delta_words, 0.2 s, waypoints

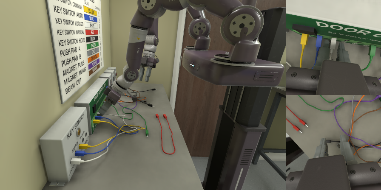R 15 251 906, -17 93 -34, -87 2 49, 30. L -172 348 685, -57 82 -1, 0 1 100, 21. Base. Camera 419, 1 36 93, 100 -4 0

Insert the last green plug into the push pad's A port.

R right 3 down 3 near 26 tipnear 1 ccw 3 tipleft 1 L right 30 up 30 near 4 cw 1 B500500500
